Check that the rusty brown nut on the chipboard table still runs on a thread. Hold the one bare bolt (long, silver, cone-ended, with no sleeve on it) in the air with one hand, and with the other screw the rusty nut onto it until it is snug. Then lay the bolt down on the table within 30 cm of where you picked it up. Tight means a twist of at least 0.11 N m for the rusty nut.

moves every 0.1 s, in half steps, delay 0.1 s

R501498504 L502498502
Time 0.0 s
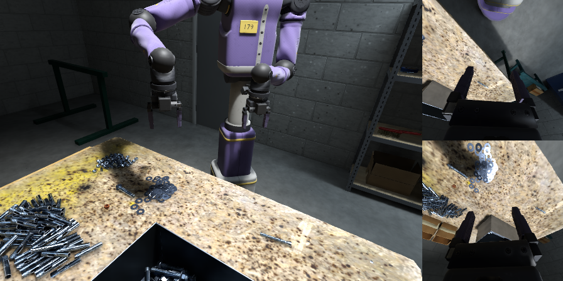C528 R469573409500600500598500522068e447507457 L541585441500600500598500522068e573543488

R494488501500490500500 L503490495498494502500
R480470498500476500493 L506478483497482505500
R461450492500456500500 L510460463495466513500
R445432488500438500485 L516438442492448521500
R435422486500428500500 L520426426493438525500
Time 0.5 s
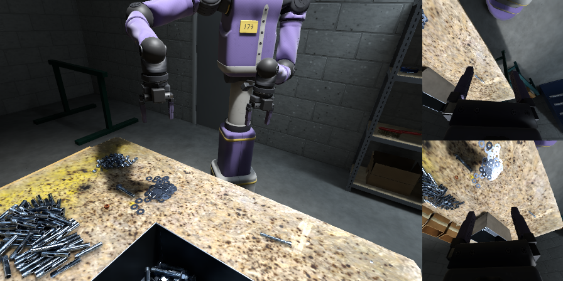C528 R462565407500600500589500546058e445502458 L543579435493600497591508541068e572543486

R432422485500424502492 L519424422496434528500
R430424483500422502500 L519424420498432528500e491474439
R430426485500420500493 L521424421500432531500e516468432
R430428485500420500500 L521424421503434533500e529460431
R430432485500420502492 L521424421507434536497e529454432
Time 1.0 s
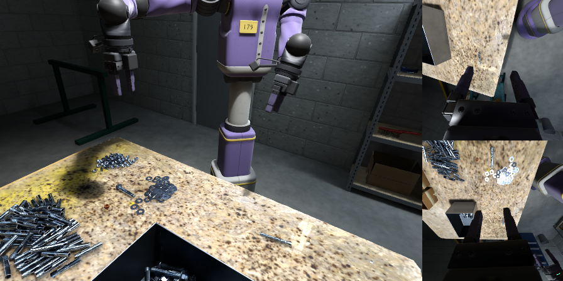C528 R442544402501600500534500594038e442493459 L547558412472595484544527586068e570537472

R432438485500422502500 L521426419508434539500e522450435
R435446488500426502500 L521428419512436541496e517444440
R448458493500446502500 L521430419516438542500e508436442
R466472497500474502500 L521432419518440543500
R484484501500490502500 L522438427516446540500
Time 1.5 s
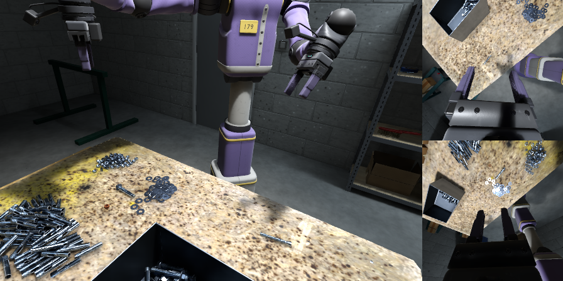C528 R425530398501600500474501596030e446491451 L552538388451583473477517596064e576523455

L519448439515458534500
L513462456510474522500
L510474473502488509500
L507486487
hold
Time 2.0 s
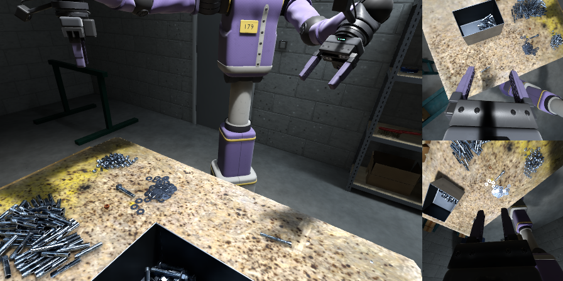C528 R423529397500600500471500596030e447490449 L556527373442574467450499587064e578505445

hold
R505498507
hold
hold
R507504508 L502502509
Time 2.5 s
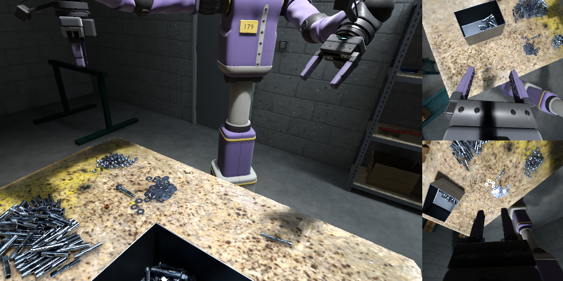C528 R423529397500600500471500596030e447490449 L556527373442574466450500586064e578504445

R505510507e508512490 L502508509e501500496
R505514507e508520490 L502514509e499508496
R507520508e506528491 L502520509e499514496
R505528507e506532491 L501526506e499520496
R505534507e506538491 L501532506e499526496
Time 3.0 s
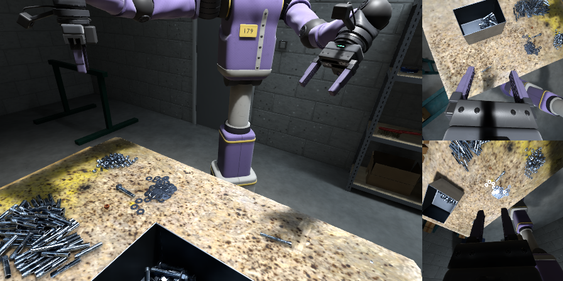C528 R423533397500600500471500596030e448494448 L556532373442574466450500586064e578507445

R505538507e506542491 L500538508e497532495
R507544508e506546491 L500544508e498534498
R506550509e506548493 L500550508e498534498
R504544509e506540493 L502542509e498530498
R505534507e506534491 L502532509e499526496
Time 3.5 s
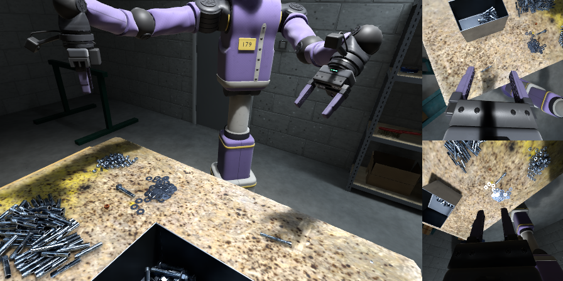C528 R423546397500600500471500596030e448506448 L556544373442574466450500586064e577519445

R505528507e506534491 L503530507e499524494
R505532507e506538491 L501532506e499528494
R505540507e506542493 L500538508e501534496
R505540507e506540493 L500538508e501532496
R505536507e506538493 L503536507e499528496
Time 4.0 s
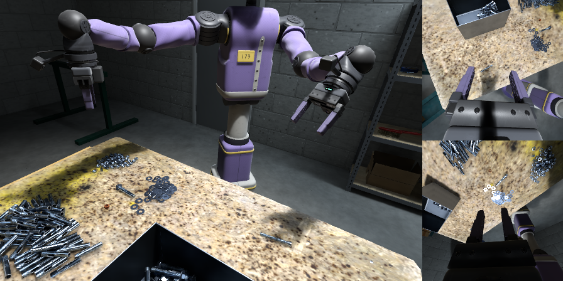C528 R423556397500600500471500596030e448516448 L556554373442574466450500587064e577529445

R504534509e506538493 L503534507e499528496
R504534509e506538493 L500534508e501530496
R505532507e506534491 L500532508e501528496
R505530507e506532491 L503530507e499526494
R505530507e504536493 L503532507e499528494
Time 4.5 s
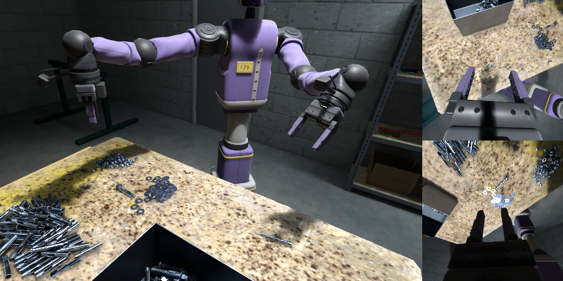C528 R423565397500600500471500596030e448526448 L556564373442574466450500586064e577540445

R505534507e504538493 L501534506e501530494
R505538507e506540493 L501536506e501532496
R505538507e506540493 L503536507e499532496
R505538507e504538493 L501536506e499532496
R505536507e504538493 L501538506e499532496
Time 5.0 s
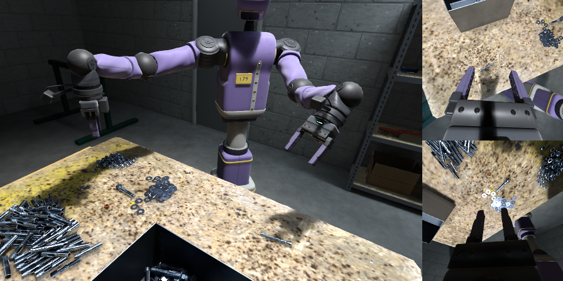C528 R423576397500600500471500596030e447537448 L556574373442574466450500586064e576551444

R505534507e504538493 L501534506e499530496
R505530507e504536491 L501530506e501528494
R505532507e504536491 L501532506e501530494
R505536507e504538493 L503536507e499532494
R505534507e504538493 L501532506e499532494
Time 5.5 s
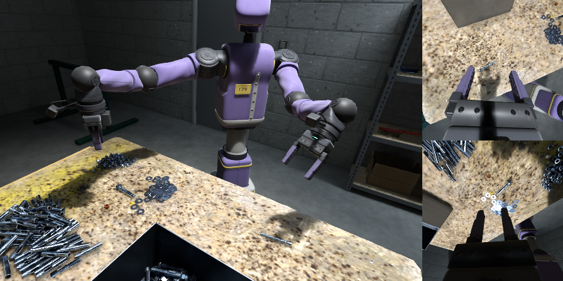C528 R423586397500600500471500596030e447547448 L556585373442574466450500586064e576561444

R505534507e504538493 L501532506e499532494
R505536507e504538493 L501534506e499532494
R505536507e504538493 L501536506e501532494
R503532507e504534491 L501532504e501530494
R503532507e504536491 L503532505e499530494
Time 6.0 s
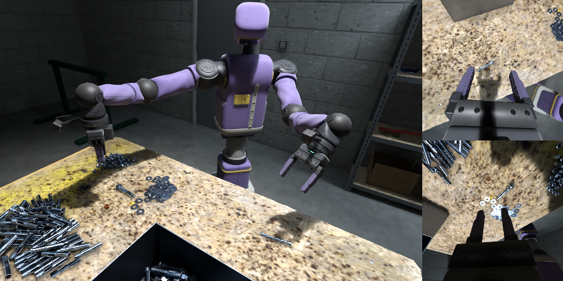C528 R423596397500600500471500596030e447557449 L556594373442574466450500586064e576573444

R505534505e504538493 L501532506e499532494
R505534505e504538493 L501534506e499534494
R505536507e504538493 L501536504e499534494
R505534507e504538493 L501534504e499534494
R503534507e504538493 L501534506e499534494
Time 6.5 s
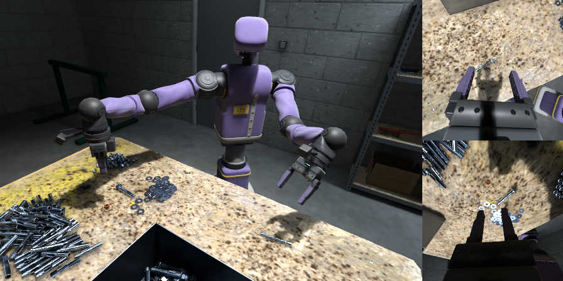C528 R423606397500600500471500596030e446567449 L556604373442574466450500586064e575584443

R503534507e504538493 L501536506e499534494
R505536507e504538493 L501534504e499534494
R505536507e501538494 L501534504e499536494
R503536507e502540492 L501536506e499536494
R503534507e504538493 L501534506e499534494
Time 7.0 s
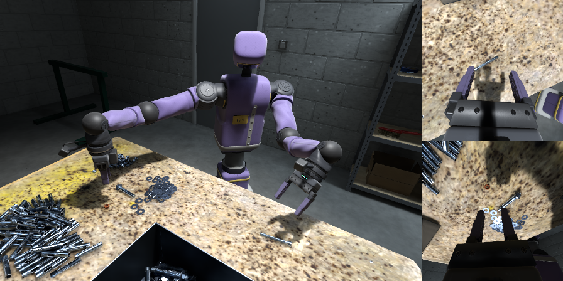C528 R423616397500600500471500596030e446578449 L556614373442574466450500586064e574595443

R505534507e504536493 L501532504e499532494
R505532507e502536492 L501532504e499532494
R503532507e502536492 L501532504e499534494
R503530505e502536492 L501528504e498534491
R505524505e502536492 L501522504e498532489
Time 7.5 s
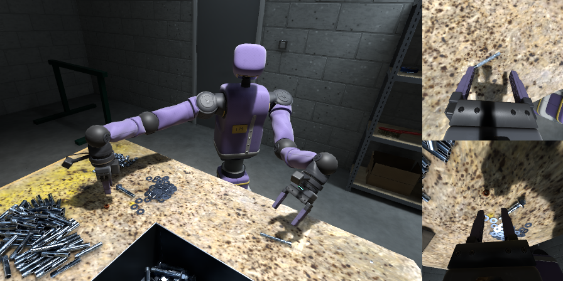C528 R423625397500600500471500596030e445587449 L556624373442574466450500586064e574606442

R505516507e504530493 L501518504e500522492
R503510507e504518493 L501510504e499510496
R503506507e504508493 Le499500496
hold
L501500504
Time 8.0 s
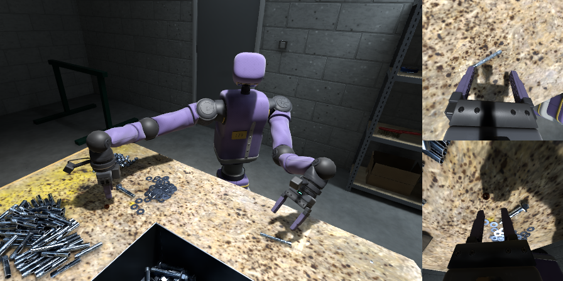C528 R423628397500600500471500596030e445593449 L556627373442574466450500586064e573612441

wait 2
R498508500500496500500 L495504493
R494514491500490500500 L488510481500500502500e512478490
R495524487500484502500 L481520472497500505500e515472487
R496532489502480502500 L482528470497500505500e509466486
R499534496500484502500 L488534481497500505500e506474489
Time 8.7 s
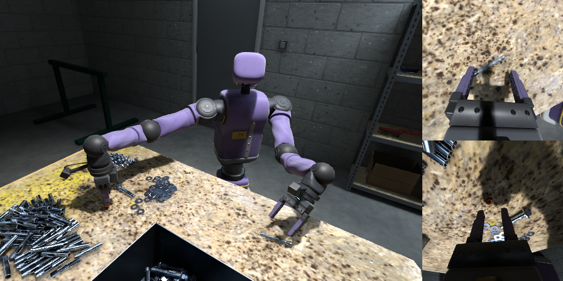C528 R422632395500600500465500594030e447594445 L553630369441573466450500587064e575609439

R502530500 L493536494
R503520507500498500500 L498526502
R503512507 L501516506
hold
hold
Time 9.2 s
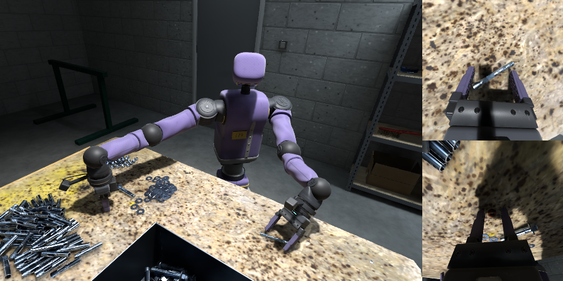C528 R421639393500600501458499591030e449596442 L551638365439571465450499587064e576606438

hold
R507500508500500500470 L501500506500500500460
L501500506500500500460
L501500506500500500460
L501500506500500500460
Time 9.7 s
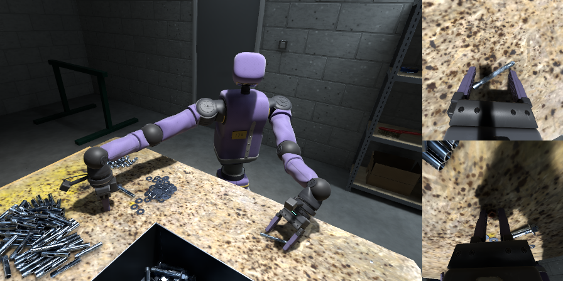C528 R421639393500600501458499591014e449596442 L551638365439571465450500587053e576606438

L500500508500500500460
L500500508500500500469
R503498505
hold
hold
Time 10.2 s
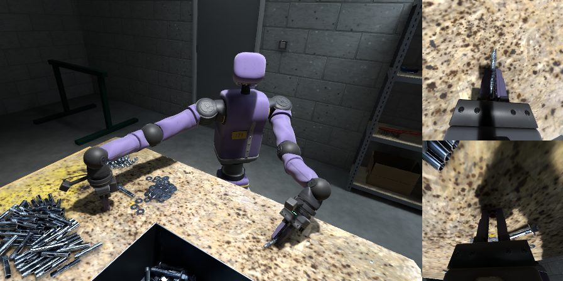C528 R421639393500600501458499591013e450596442 L551638365439571465450500587008e576607438

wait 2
R505486505 L500484508
R511472506498498500500 L498464508498502502500
R525452509497488495500 L495438515484510509500
R542434513497474487500 L495422525470520518500
R565426512492460478500 L493418533456528525500e513534517
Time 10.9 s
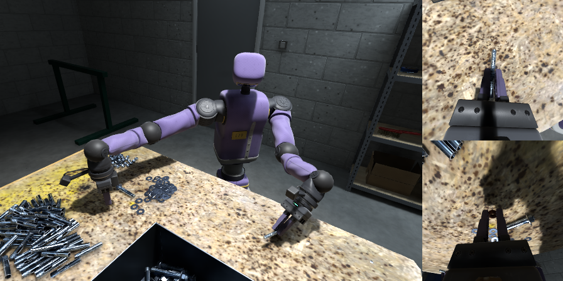C528 R424632393502600499452502588013e448595444 L550628366434565463454505589008e574608439

R581428513489452473500e488480516 L489422541445530527500e520542523
R593432514487450473500e486474519 L487428550441528528500e514550530
R599438515485452474500e488480516 L485430560441524528500e504550531
R603444516485456476500e494492509 L485436568439520528500e498550538
R605448514483458476500 L485442572441516526500e497548544
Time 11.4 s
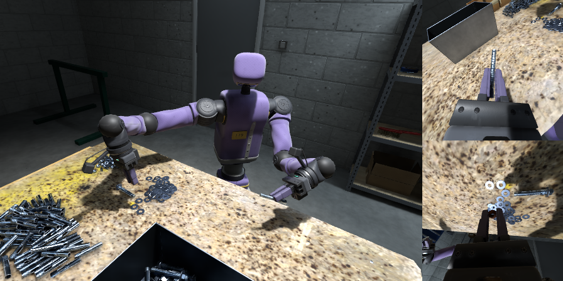C528 R447613395525597494422523557013e444589450 L547608379413525457470543585008e577622447

R608450513481460475500 L487452571448512524500e497544544
R608454513480460477500 L488464565457508520500e488536538
R610456511480462479500 L494476548468504514500e488524528
R610458511478462479500e516510475 L498484530481502510500e496512518
R610460511474464480500e516506475 L499492516e501504506
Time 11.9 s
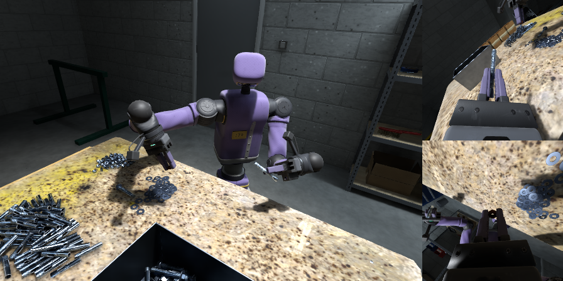C528 R476601397545589490413546519013e445589449 L544599395409492460466567565008e574633458

R612462511472464480500e521512468 L500496508498500502500
R612464510472462480500e529516459 L501498504498500500500
R612466510468462479500e536522456
R612472510464464478500e540524457 L502498502
R607476508462464478500
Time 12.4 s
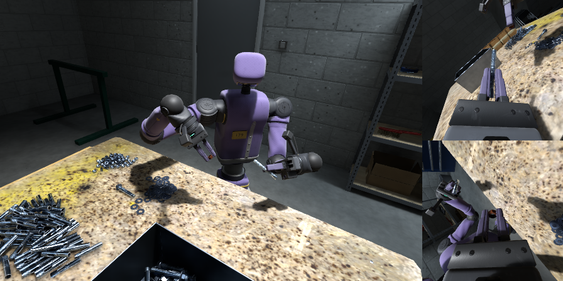C528 R507592399563576486423559475013e451592440 L544598396409490461465568564008e574634459

R595482506461466480500
R579486502461468482500
R561492503467474483500
R547498502474482486500
R533502501485490493500
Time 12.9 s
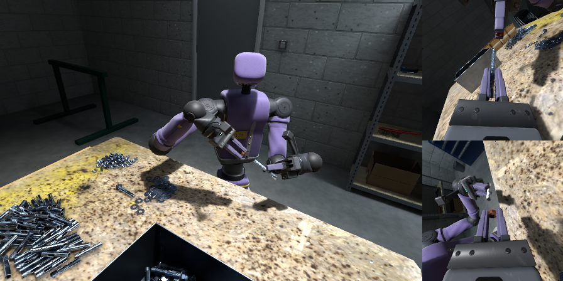C528 R528589399578560483445554437013e459599432 L544598396409490461465568564008e574634459

R520504502
R510502502498500500500
hold
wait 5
R503498505 L501498504
R503498507
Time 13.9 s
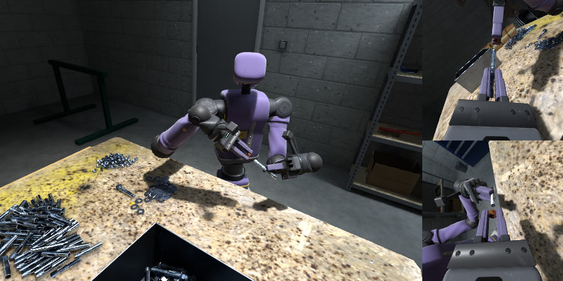C528 R531590399580558482447552433013e462601431 L544598396409490461465568564008e574634459

L501498504
hold
R502498502
hold
R505498497
R509500494500500498500
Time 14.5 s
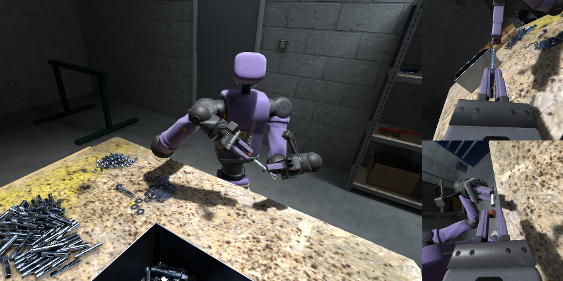C528 R532589399580558482447552433013e462601431 L544598396409490461465568564008e574634460

R513504495
R515508499
R512506502
R507504504
R507504504 L501498504
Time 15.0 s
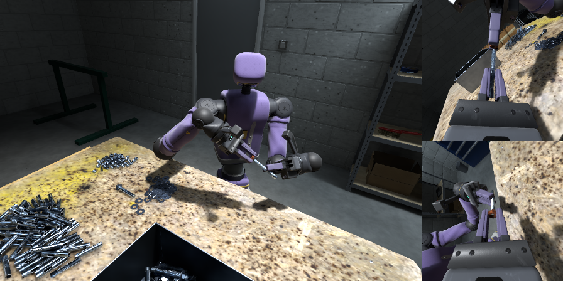C528 R534591397580557483448553433013e464602430 L544598396409490461465568564008e574634460

R507504504
R505504505
R505504505
R505504503
R505502503504502501500
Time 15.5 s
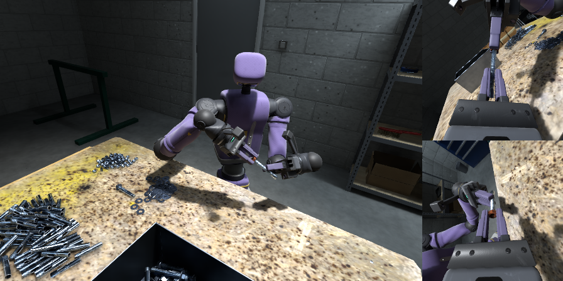C528 R536592398580557482448553433013e464603430 L544598396408491461466569564008e574634460

R505502503519512498500
R503500503537526491500
R503500503558542488500
R503500503577554486500
R504500501583558483500
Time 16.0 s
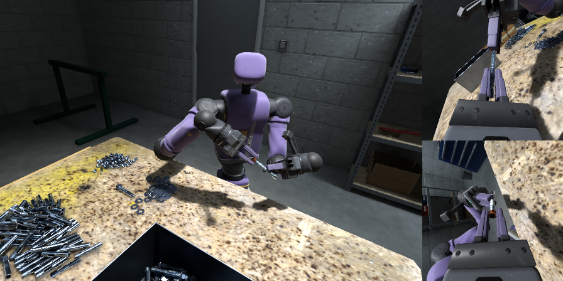C528 R536592398580557483441571461013e464603430 L544598396409491461466569564008e575634460

R503500503583560483500
R503500503585560483500
R503500503585560483500
R502500502585562483500
R501500504583562483500
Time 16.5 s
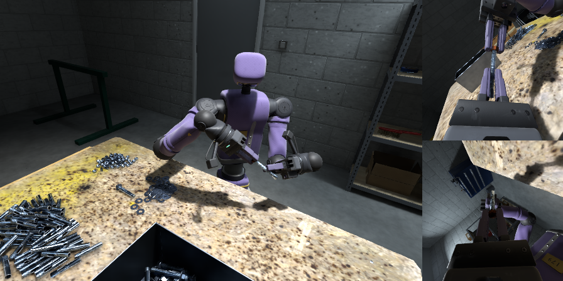C528 R536592397580557483459574554013e463602430 L544598396409491460465568564008e575634460

R502500502583560483500
R503500503583560483500
R503500503583560483500
R503500503583560483500
R503500503583560483500
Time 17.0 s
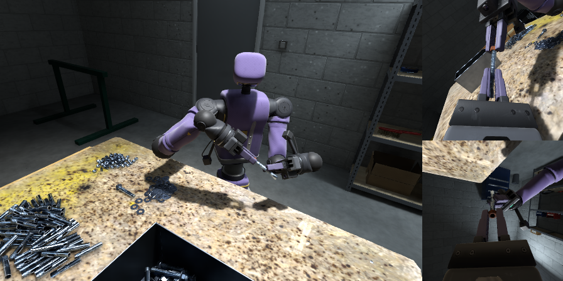C528 R536593398580557483515510598013e462601430 L544598396409491461465569564008e575634460

R503500503583560483500
R503498503583560483500
R503498503583560483500
R503500503583560483500
R503500503584560481500
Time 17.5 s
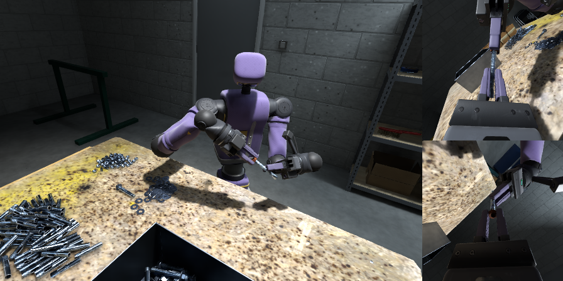C528 R536592398580557483557437553013e462600431 L544598396409490461465568564008e575634460

R503500503583560483500
R502498502577556484500
R497496503547536490500
R495494505
R495494505502502500500
